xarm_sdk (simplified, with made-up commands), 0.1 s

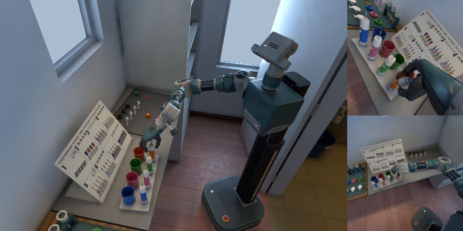R 592 -83 125, 0 0 -100, 100 0 0, 37, tips 15 21 124, 24 73 125, 6 73 125, -10 41 63, -22 39 57. Base. Camera 749 643 1002, -26 -70 -66, -94 33 2
arm.set_servo_cartesian([592.4, -83.0, 125.2, -180.0, -0.2, 90.2])
arm.set_gripper_position(325)
arm.move_thumb(14.8, 20.9, 124.1)
arm.move_index(23.7, 72.6, 125.3)
arm.move_middle(6.4, 72.6, 125.1)
arm.move_ring(-10.2, 40.6, 63.4)
arm.move_little(-21.7, 38.8, 56.9)
base.move(0.0, 0.0, 0.0)

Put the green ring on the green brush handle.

arm.set_servo_cartesian([592.7, -82.4, 147.0, -180.1, -0.1, 90.3])
arm.set_gripper_position(384)
arm.move_thumb(14.8, 16.2, 124.1)
arm.move_index(23.7, 77.6, 125.3)
arm.move_middle(6.4, 77.6, 125.1)
arm.move_ring(-10.3, 40.7, 65.6)
arm.move_little(-21.8, 39.8, 58.5)
base.move(0.0, 0.3, 0.0)
